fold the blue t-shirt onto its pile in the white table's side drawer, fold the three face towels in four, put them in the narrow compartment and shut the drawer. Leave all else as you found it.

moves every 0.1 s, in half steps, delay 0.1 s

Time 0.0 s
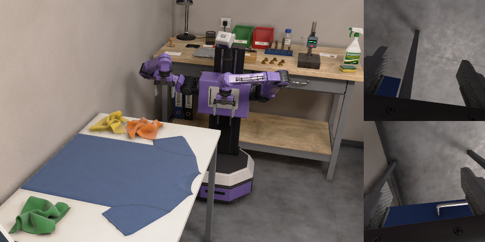C527 R478739792500600500598500478094e447723860 L564753756500600500598500478094e646702775

hold
R500498500 L500498500
R500492500e500492500 L500492500e500492500
R500482500e500484500 L500484500e500484500
R500472500e500472500 L500472500e500472500
R500462500e500462500 L500462500e500462500
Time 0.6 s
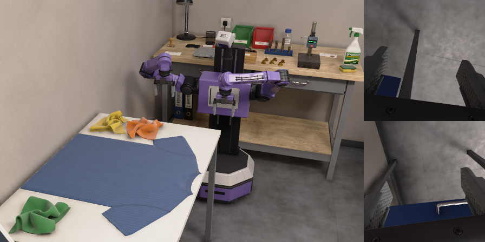C527 R478737792500600500598500478094e447722860 L564751756500600500598500478094e646700776

R500452500e500452500 L500452500e500452500
R500442500e500444500 L500442500e500444500
R502434501e502436501 L500434500e499438502
R502430501e502432501 L500430500e499436502
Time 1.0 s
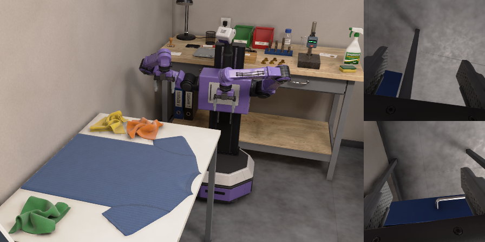C527 R478729792500600500598500478094e447714860 L564743756500600500598500478094e646693776

R502432501e502432501 L500430500e499436502
R500432500e502434501 L502432501e499436502
R500436500e500438500 L500436500e499438502
R500438500e500440500 L500438500e499440502
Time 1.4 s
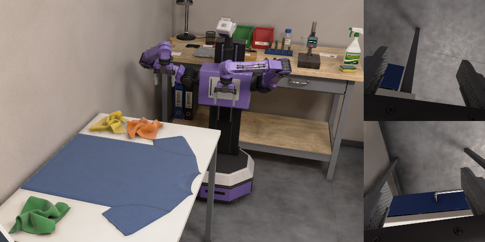C527 R478719792500600500598500478094e448703860 L564733756500600500598500478094e646683776

R500442500e500442500 L500442500e500442500
R500440500e500442500 L500442500e500442500
R500442500e500442500 L502444501e500442500
R500442500e500442500 L502444501e500442500
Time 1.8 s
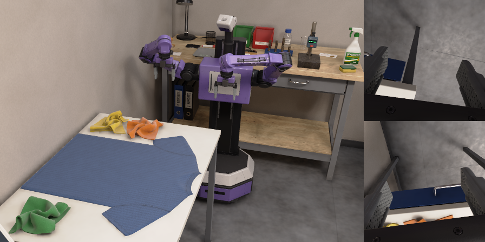C527 R478710792500600500598500478094e448694860 L564724756500600500598500478094e645674776

R500444500e500444500 L502444501e501442498
R500442500e500442500 L500440500e500442500
R500442500e500442500 L500440500e500442500
R500442500e500442500 L500442500e500442500
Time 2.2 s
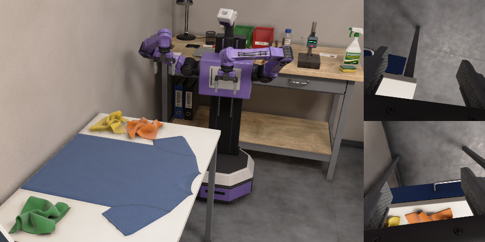C527 R478701792500600500598500478094e448686860 L564715756500600500598500478094e646665776

R500442500e500442500 L499444502e500442500
R500444500e500444500 L500444500e501442498
R500442500e500442500 L500442500e500442500
R500442500e500442500 L500442500e500442500
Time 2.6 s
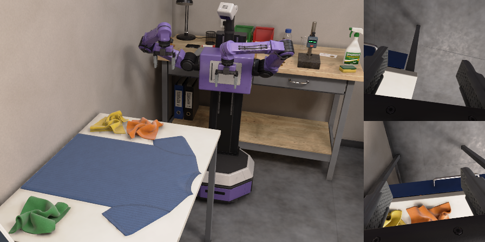C527 R478693792500600500598500478094e447677860 L564706756500600500598500478094e646656776

R500442500e500442500 L500442500e500442500
R501440502e500442500 L500442500e500442500
R502440501e500442500 L500440500e500442500
R500442500e500442500 L500442500e500442500
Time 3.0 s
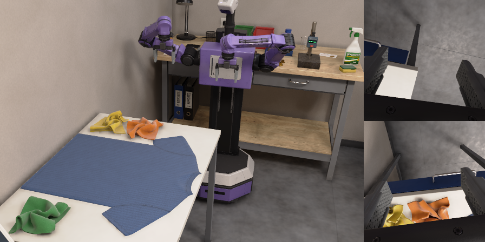C527 R478684792500600500598500478094e448668860 L564697756500600500598500478094e645648776

R500444500e500442500 L500442500e500442500
R500444500e500444500 L500444500e500442500
R500442500e500442500 L500442500e500442500
R500440500e500442500 L500442500e500442500
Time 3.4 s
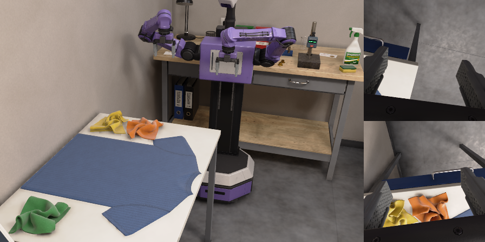C527 R478676792500600500598500478094e448662860 L564690756500600500598500478094e645641776

R500442500e500442500 L502442501e500442500
R500442500e500442500 L502442501e500442500
R500442500e500442500 L502442501e500442500
R500442500e500442500 L500442500e500442500
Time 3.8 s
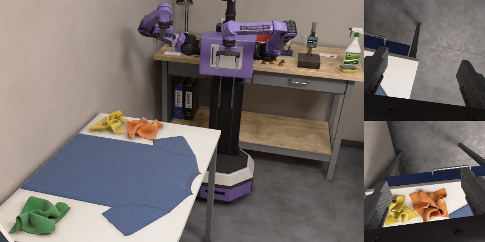C527 R478666792500600500598500478094e448651860 L564680756500600500598500478094e646630776

R500446500e498446499 L500446500e501444498
R502454501e496452501 L500454500e501446496
R502464501e496462501 L500464500e501456496
R500476500e498472501 L500474500e501468496
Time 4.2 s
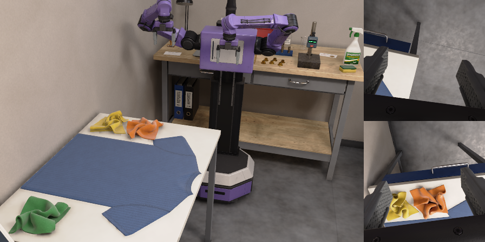C527 R478659792500600500598500478094e447644860 L564673756500600500598500478094e646624776

R500486500
hold
hold
hold
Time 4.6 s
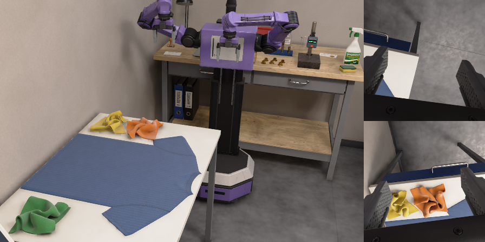C527 R478657792500600500598500478094e447641860 L564671756500600500598500478094e646620775

R503534484495488503497
R506570466491476508493
R509604450486466511500
R509616442486462512497
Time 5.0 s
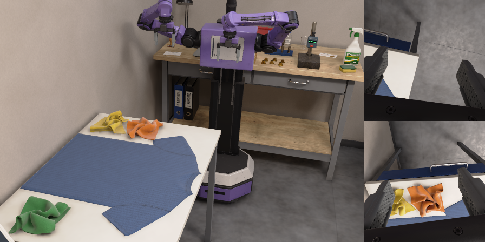C527 R479665789498600497599502486087e446645858 L564671756500600500598500478094e646620775

R510620440484460512500
R511620441484458512496
R513620441482458511500
R511620441482458511497
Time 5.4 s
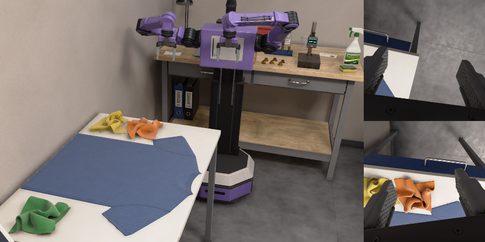C527 R480683779493599489599508507080e444651856 L564671756500600500598500478094e646620775

R512620439482458511500
R512620439484458512496
R514620439484458512500e496530478
R513620441482458511497
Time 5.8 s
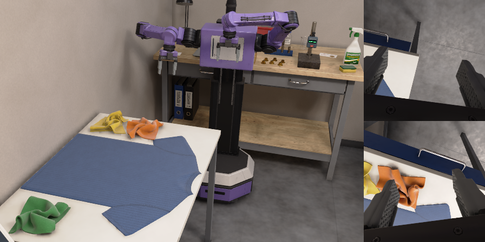C527 R482701770490597479595515527073e443655853 L564671756500600500598500478094e646620775

R513622441482458511500
R513620443481458513497
R516610455480462517500
R516600467478466525497
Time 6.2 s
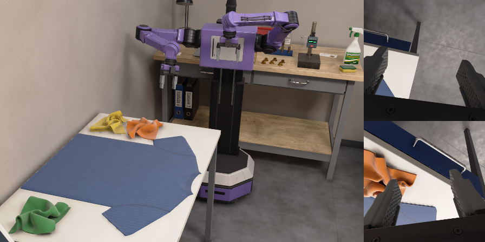C527 R484720762489594469586524545067e443659848 L564671756500600500598500478094e646620776

R519592479477470529500
R519588485476470530496
R519586487476470530500
R520584487476470530497
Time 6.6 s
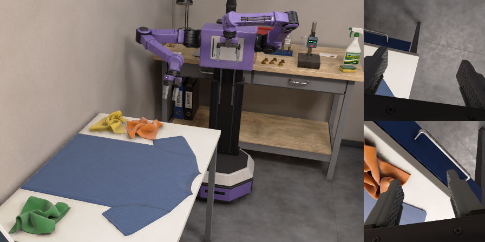C527 R486733758482588456573542553060e444662844 L564671756500600500598500478094e646620775

R521584485474472530500e506532460
R521584485474472532497e509538455 Le502498501
R522584488474472532500e512542453
R522584488476470532496e517548449
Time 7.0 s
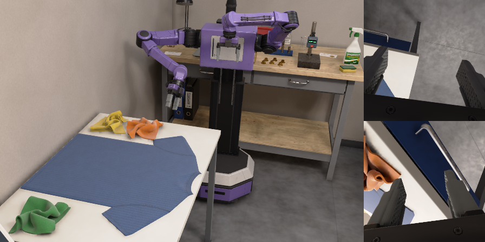C527 R489746756475578442557560556054e445667837 L564671756500600500598500478094e646620775

R522584488476470530500e520546448
R523582486476472530497e525552445
R522578488477472529500
R526574489477474527500e539534426
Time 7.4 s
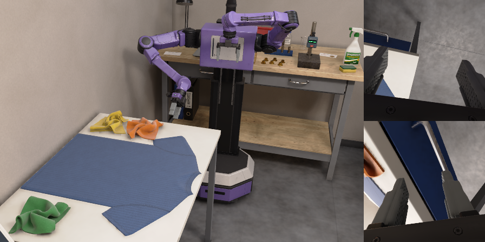C527 R492759754473566430537574555047e449674829 L564671756500600500598500478094e646619775

R526574491479474527497e570498379
R524574490477474529500e603478343
R516562488480478525500e608482357
R507538490486484519500e581488405
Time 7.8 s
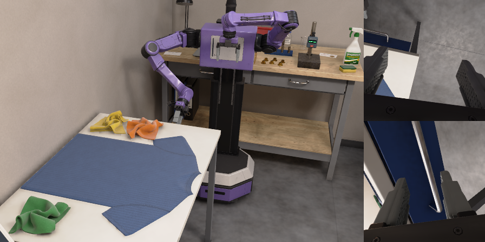C527 R496770753475554419519584550044e461674810 L564671756500600500598500478094e646620776

hold
hold
hold
hold
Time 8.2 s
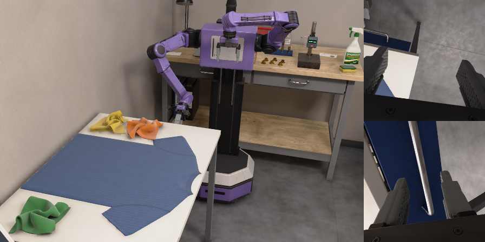C527 R496772752476550417514587548044e466674804 L564671756500600500598500478094e646619776

hold
R491514468500500500496e526494476
R482526440500500500495e553490455
R478532427e569490445
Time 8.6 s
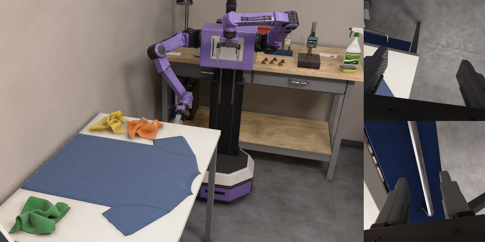C527 R496773751476550417514587548039e466673804 L564671756500600500598500478094e646620776

R480530434e567494451
R485526445e552500465
R486522456e536504477
R490516470
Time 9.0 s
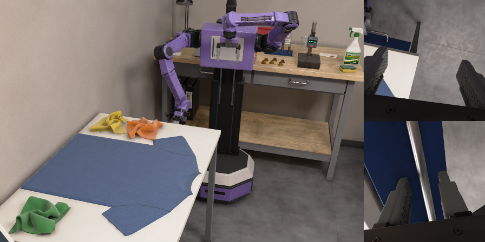C527 R493778740476550417513587548039e476672796 L564671755500600500598500478094e646620776

hold
hold
hold
R500500500
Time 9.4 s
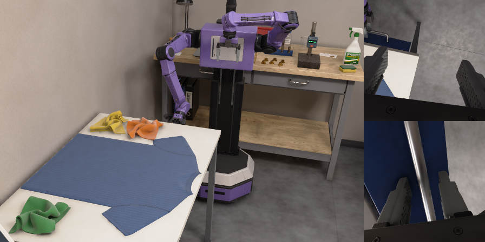C527 R492780737476550417513587548039e479673794 L564671756500600500598500478094e646620776

hold
R500500500500500500493
hold
R500500500500500500493
hold
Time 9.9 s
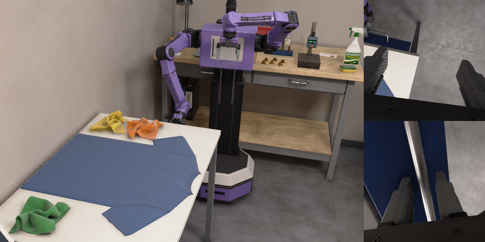C527 R492780737476550417513587548025e479673794 L564671756500600500598500478094e646620776

R500500500500500500493
hold
R500500500500500500493
hold
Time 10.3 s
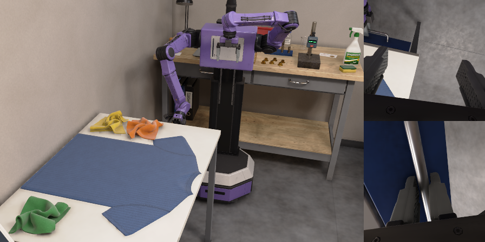C527 R492780737476550417514586548012e479674794 L564671756500600500598500478094e646620776

R501498498498500499496
hold
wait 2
R505498512e507496496
R508498528e516490490
